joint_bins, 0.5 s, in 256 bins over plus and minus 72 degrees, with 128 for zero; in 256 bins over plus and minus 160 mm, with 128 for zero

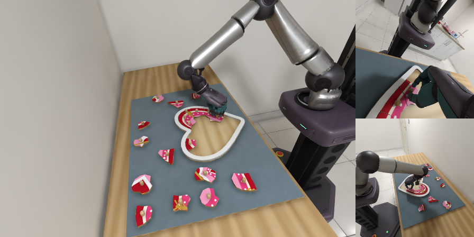R joints 43 48 45 86 -13 92 -145, 443 -75 45, -2 1 -100, -86 51 3, 8, tips 15 30 125, 15 62 126, 7 44 65, -10 42 58, -22 41 53. Torso joints 565. Base. Camera 673 514 561, -7 -76 -64, -98 18 -11

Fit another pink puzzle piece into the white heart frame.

126 132 123 108 142 129 150 39 128 129 128 128 128 128 128 127 134 128 128 131 128 126 131 128 128 128 128
